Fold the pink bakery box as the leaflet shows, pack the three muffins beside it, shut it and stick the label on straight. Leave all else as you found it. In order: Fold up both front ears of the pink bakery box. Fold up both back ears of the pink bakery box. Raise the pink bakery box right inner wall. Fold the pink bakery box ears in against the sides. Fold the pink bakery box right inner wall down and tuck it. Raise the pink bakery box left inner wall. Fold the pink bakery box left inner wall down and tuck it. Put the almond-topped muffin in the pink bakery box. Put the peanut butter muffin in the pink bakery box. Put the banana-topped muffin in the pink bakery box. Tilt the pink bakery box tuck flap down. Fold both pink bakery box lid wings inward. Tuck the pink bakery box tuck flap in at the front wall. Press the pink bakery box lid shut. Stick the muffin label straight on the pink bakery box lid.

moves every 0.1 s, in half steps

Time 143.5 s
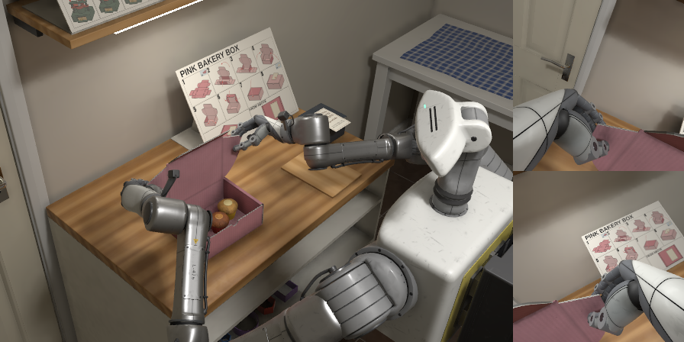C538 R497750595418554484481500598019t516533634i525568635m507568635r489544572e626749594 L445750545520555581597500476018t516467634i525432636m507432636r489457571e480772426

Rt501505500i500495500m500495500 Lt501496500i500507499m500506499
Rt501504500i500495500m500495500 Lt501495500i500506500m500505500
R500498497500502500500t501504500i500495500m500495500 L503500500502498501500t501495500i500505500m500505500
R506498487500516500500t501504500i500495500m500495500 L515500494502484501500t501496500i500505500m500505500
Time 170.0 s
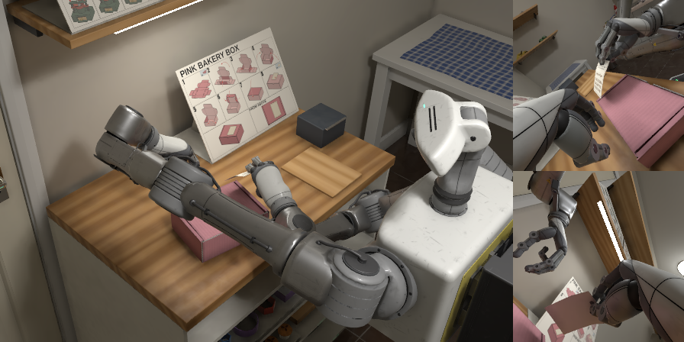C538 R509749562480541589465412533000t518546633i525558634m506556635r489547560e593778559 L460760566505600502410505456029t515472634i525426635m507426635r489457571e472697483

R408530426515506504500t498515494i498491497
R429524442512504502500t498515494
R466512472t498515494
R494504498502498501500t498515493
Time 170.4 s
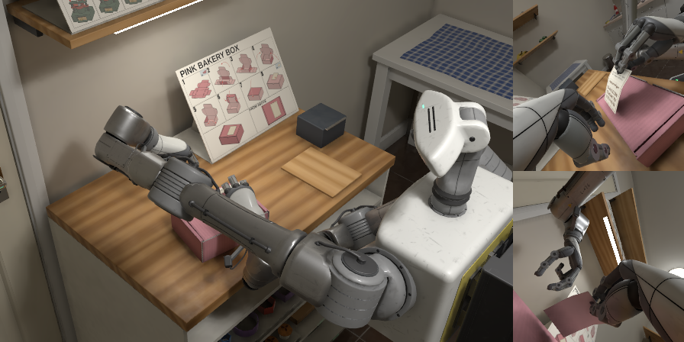C538 R494753550483534593467409527000t518546633i525558635m506556635r489547560e581780543 L460760566505600502410506456029t515472634i525426635m507426635r489457571e472697483

R505500504t497512495i499493497m500493496
Rt496509497i499494498m500494498
R502502504501496498500t496509497
R501508508503490497500t496509497
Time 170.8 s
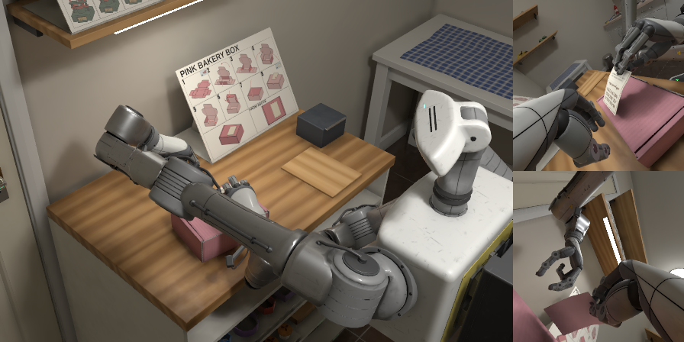C538 R494754551481533593466409525000t518545633i525558635m507556636r489547560e582780544 L460760566505600502410506456029t515472634i525426635m507426635r489457571e472697483

R502516510503490497500t496510496
R503520505501494498500t496510496m500495497
R505522497497498497500t496510496
R510528488491500492500t496510496
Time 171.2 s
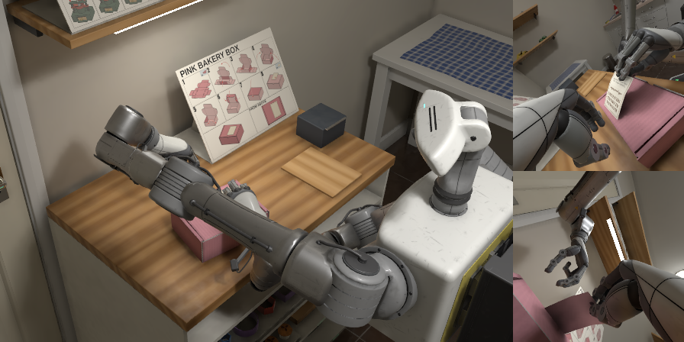C538 R495758552478533592464410524000t518545633i525558635m507556635r489547560e586782546 L460760566505600502410506456029t515472634i525426635m507426635r489457571e472697483

R514530483485500490500t496510496
R513526484482500488500t496510496e507512482
R509522489482500488500t496510496
R505520494483500489500t496510496
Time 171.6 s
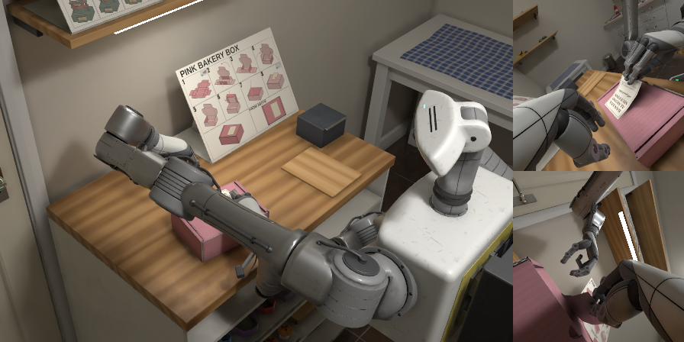C538 R497766548482548586455418536000t518545633i525558635m507556635r489547560e588785542 L460760566505600502410506456029t515472634i525426635m507426635r489457571e472697483

R504514495488500493500t496510496
Rt495510496
R503500500498500499500t495510496
Rt495510496
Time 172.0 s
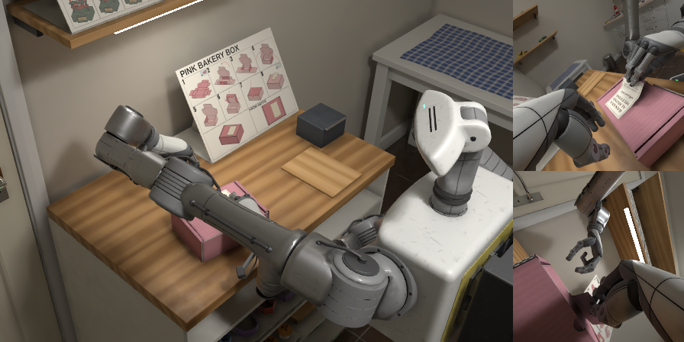C538 R497767548484552584453421539000t518545633i525558635m507556635r489547560e588786540 L460760566505600502410506456029t515472634i525426635m507426635r489457571e472697483

Rt495510496
Rt495510497
Rt495510497
R504498501t495510496
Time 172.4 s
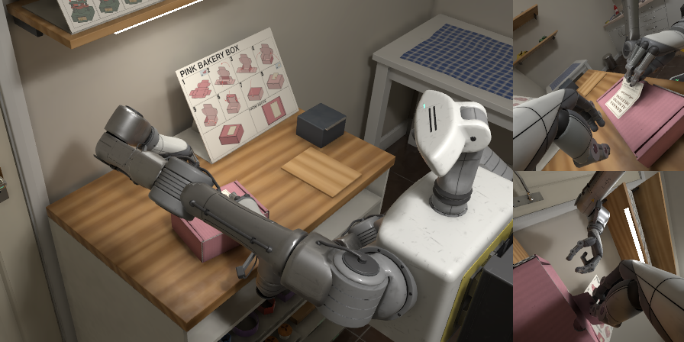C538 R497767548484552584453421539000t518545633i525558635m507556635r489547560e588786540 L460760566505600502410506456029t515472634i525426635m507426635r489457571e472697483

R506498502t495510496
Rt495510496
Rt495510496
Rt495510496
Rt495510496 L509500495500498500500
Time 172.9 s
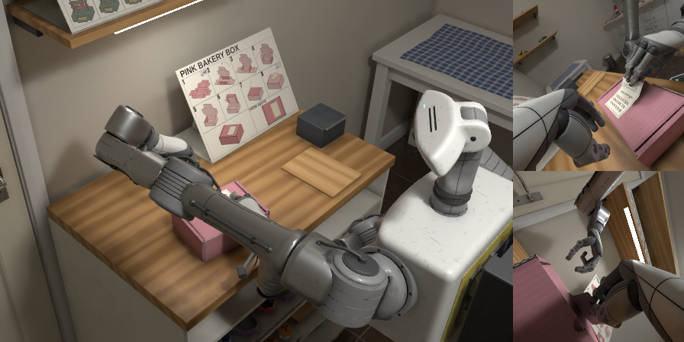C538 R497767548484552584453421539000t518545633i525558635m507556635r489547560e588786540 L460760566505600502410506456029t515472634i525426635m507426635r489457571e472697483

Rt495510496 L539508487499492502500e478480470
Rt495510496 L571514483500486503500e466460449
Rt495510496 L588514484500484503500e474460456
Rt495510496 L589516492499484502500
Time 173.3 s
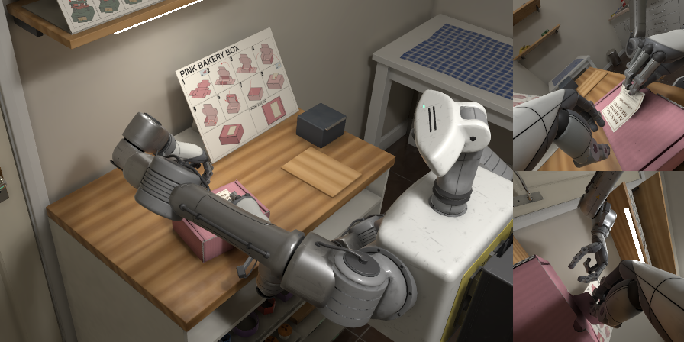C538 R497767548484552584453421539000t518545633i525558635m507556635r489547560e588786540 L472763564503600502414504448029t515472634i525426635m507426635r489457571e467688474

Rt495510496 L579528507499484502500
Rt495510496 L561536516500486500500
Rt496510496 L537532512500490500500
Rt496510497 L515524504
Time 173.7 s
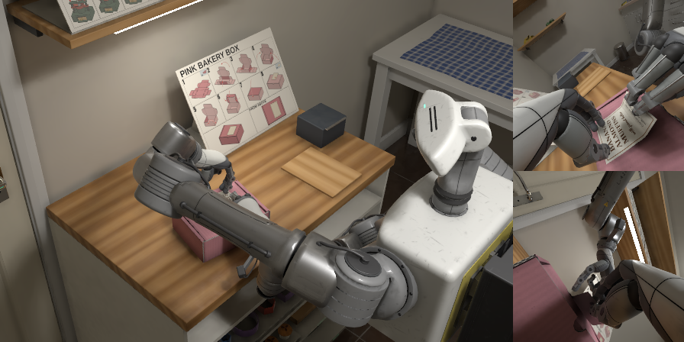C538 R498767548484552584453421539000t518545633i525557635m507556635r489547560e588786540 L484769566502600501420502440029t515472634i525426635m507426635r489457571e467687474

Rt496510497 L504516498
Rt497508497i499496498m499496498 L503510497
R500498500t499502499i500499499m500499499 L501510498
R499496502t500499500i500501500m500501500 Lt500501500
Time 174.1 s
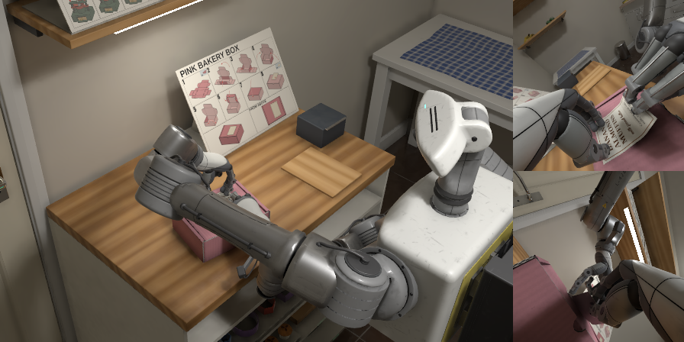C538 R497767548484552584453421539000t518545633i525558635m507556635r489547560e588785540 L485771566502600501420502440029t515472634i525426635m507426635r489457571e467689474

R497494503
Rt500499500i500501500m500501500
R500496503t500499500i500501500m500501500
R499494502t499497500i500503500m500503500 L504506498i500499500
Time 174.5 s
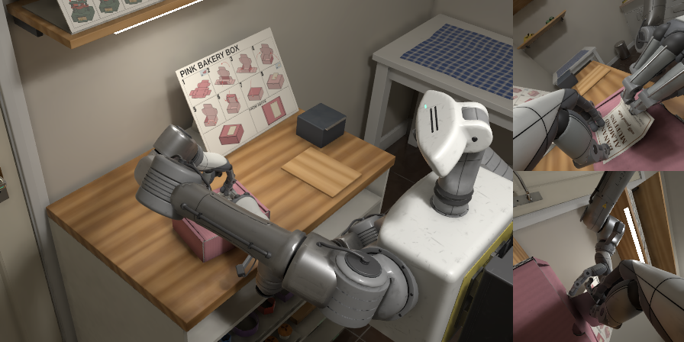C538 R497766549484552584453421539000t517543633i525559635m507558635r489547560e588785540 L485771566502600501420502440029t515472634i525426635m507426635r489457571e467689474

Rt499493500i500505500m500506500r500499503 L507496495
R502498501t499491500m500507500r500499506 L510486488t500502500i500498500m500498500
Rt499491501i500503501r500499506 L520482472t500502500
R503500500t499493501r500499506 L527486463
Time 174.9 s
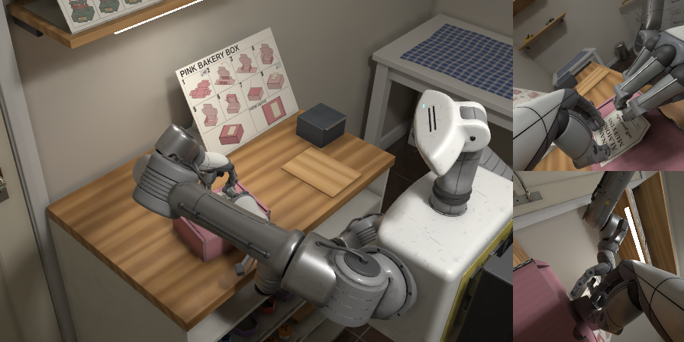C538 R496766549484552584453421539013t516535633i525564635m507565635r489546566e587785541 L487769564502600501420502440033t515474634i525425635m507425635r489457571e466686471

Rt499495501i500501500r500498505 L521502471
R500502503 L510516485
Rr500499502 L504520495
R500502503t500500501 L503516500
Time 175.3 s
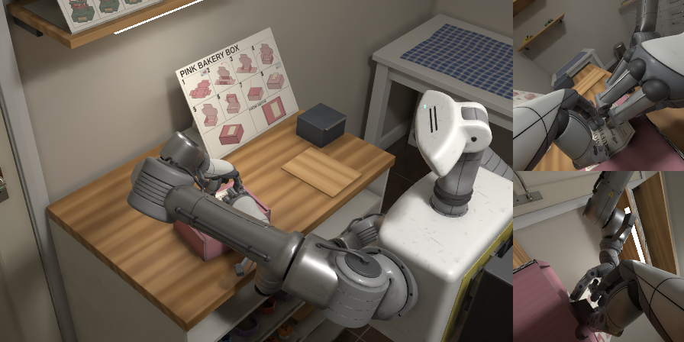C538 R496767549484552584453421539018t515531634i525565635m507565635r489544570e588785541 L489771559502600502420503440034t515474634i525424635m507424635r489457571e464685469

Rt500502500
R502500501 Lt500501501
Rt500503500
R502500501t500502500
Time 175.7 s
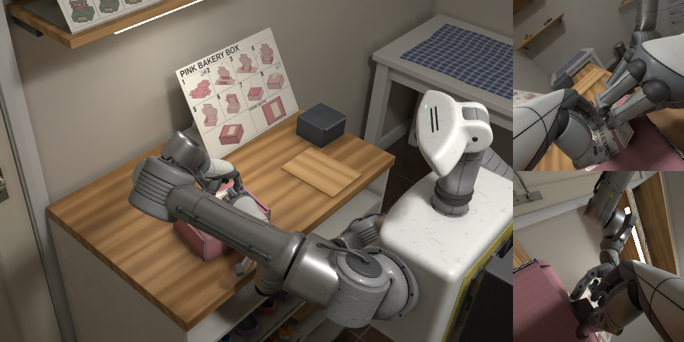C538 R496767549484552584453421539017t515532635i525565635m507565635r489543571e588785541 L489771560501600501420502440034t514475634i525424635m507424635r489457571e464685469

Rt500502500
Rt500502499
hold
hold
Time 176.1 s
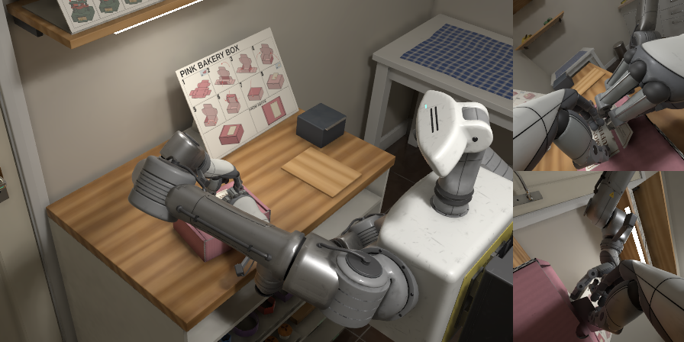C538 R496767550484552584453421539015t516534634i525565635m507565635r489543571e588785541 L489771560501600501420502440034t514474634i525424635m507424635r489457571e465685469

hold
hold
hold
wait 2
Rt500502500 Lt500502501
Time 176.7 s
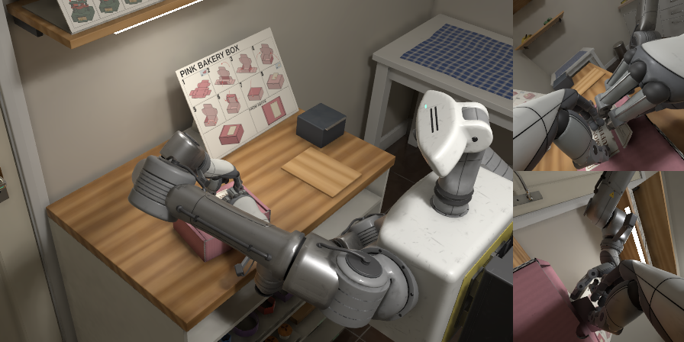C538 R496767550484552584453421539015t516534634i525565635m507565635r489543571e588785541 L489771560501600501420502440034t514474634i525424635m507424635r489457571e465685469

hold
hold
hold
Rt500501500
hold
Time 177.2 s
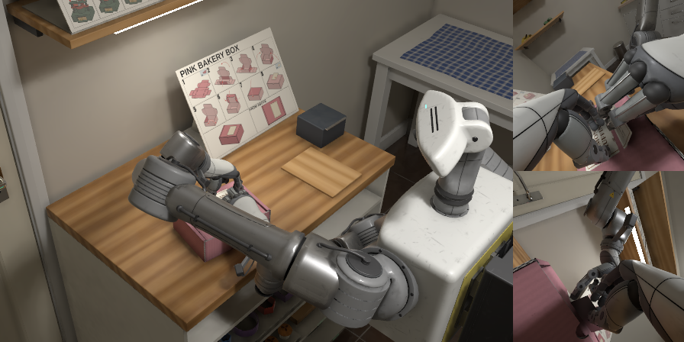C538 R496767550484552584453421539014t516535634i525565635m507565635r489543571e588785541 L489771560501600501420502440034t514474634i525424635m507424635r489457571e465685469

hold
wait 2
R505498494t500500499
R509498489
R508498491
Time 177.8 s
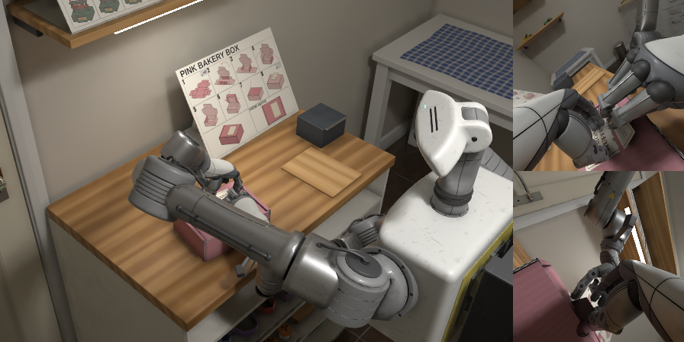C538 R497767549484552584453421539016t516533635i525565635m507565635r489543571e588785540 L489771560501600501420502440034t514474634i525424635m507424635r489457571e465685469

hold
L503512500t500503500
Rt501503500
hold
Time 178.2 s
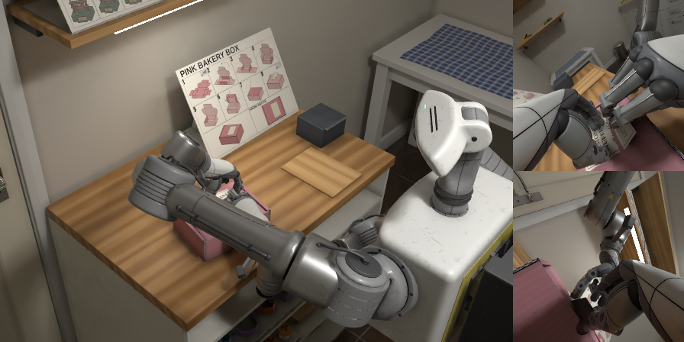C538 R497767548483551584453421539015t516534634i525565635m507565635r489543571e588786540 L489771560501600501420502439034t514475634i525424635m507424635r489457571e465685469

R504498498
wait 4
Lt500502501
hold
R501498498
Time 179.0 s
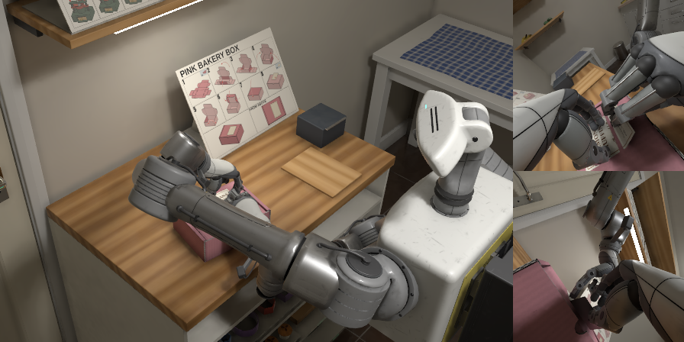C538 R497767548484552584453421539013t516536634i525565635m507565635r489543571e588786540 L489771560501600501420502440035t514475634i525424635m507424635r489457571e465685469

R508498491
R515498481
R523498475e504506495
R530492473
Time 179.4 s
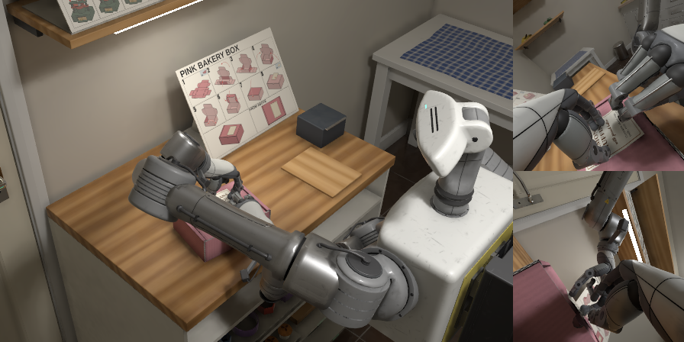C538 R499767545484552584453421539013t516536634i525565635m507565635r489543571e589787539 L489771560501600501420502440034t514475634i525424635m507424635r489457571e465685469

R542484477e517512488 Lt500502501
R549476483e530522476 L501508498t499504501i500497500m500497500
R558474498e539520487 L508498496t499505501
R562474512 L518486491t499506501
